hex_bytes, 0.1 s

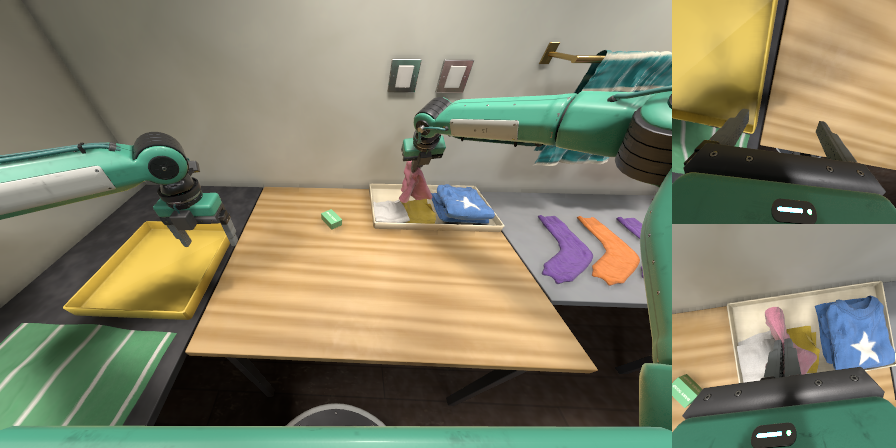R 265 375 668, 12 90 42, 99 -12 -4, 3. L -297 389 357, 1 100 1, 100 -1 2, 100. Base. Head 0 43. Camera 1333, 0 69 73, 100 0 0

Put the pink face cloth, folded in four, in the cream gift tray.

8808888697CA7F47DFFF6800800800800800800178800800800800800
